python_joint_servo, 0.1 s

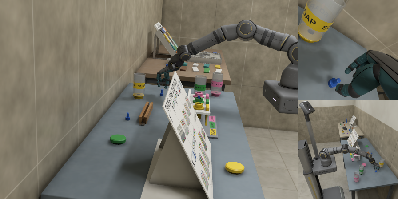R joints 24 67 18 57 -55 30 56, 670 -183 53, 0 0 -100, 82 -58 0, 17, tips 13 19 104, 13 60 105, 6 36 62. Torso joints 579. Base. Camera 683 1686 539, 3 -96 -29, -100 -5 6
arm.servo_j([0.413, 1.168, 0.319, 0.989, -0.964, 0.532, 0.974])
arm.gripper.move(0.017)
arm.move_thumb(0.013, 0.019, 0.104)
arm.move_index(0.013, 0.060, 0.105)
arm.move_middle(0.006, 0.036, 0.062)
torso.move(0.579)
base.move(0.000, 0.000, 0.000)

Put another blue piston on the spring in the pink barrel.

arm.servo_j([0.407, 1.196, 0.311, 0.967, -0.968, 0.523, 0.979])
arm.gripper.move(0.010)
arm.move_thumb(0.013, 0.024, 0.105)
arm.move_index(0.013, 0.056, 0.105)
